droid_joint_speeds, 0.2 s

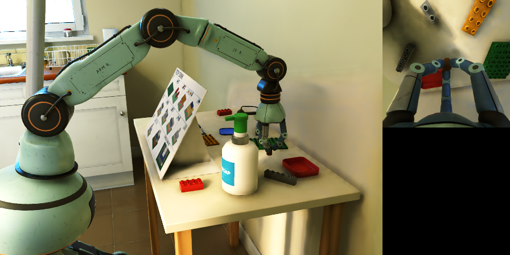R joints 10 41 67 2 61 -51, 597 -106 61, 2 -1 -100, 76 65 1, 12, tips 0 -12 146, 13 8 146, -13 7 146. Torso joints 190. Base. Camera 30 -995 497, 31 89 -33, 94 -34 -3

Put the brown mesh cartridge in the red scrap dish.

[0.17, 0.29, -0.70, 0.02, 0.29, -0.16, 1.00, 0.000, 0.000, 0.000, 0.000, 0.000, 0.000, 0.000, 0.000, 0.000, 0.000, 0.000, 0.000, 0.00]
